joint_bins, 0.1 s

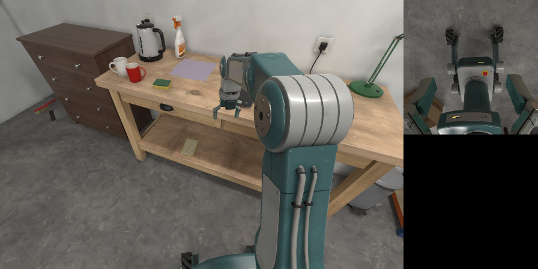R joints 0 24 88 1 67 0, 550 4 1021, 1 1 -100, 0 -100 -1, 70. Base. Head -6 46. Camera 23 148 1484, 69 -7 -72, -10 -100 0

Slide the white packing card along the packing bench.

128 128 128 128 128 128 254 138 122 116 128 128
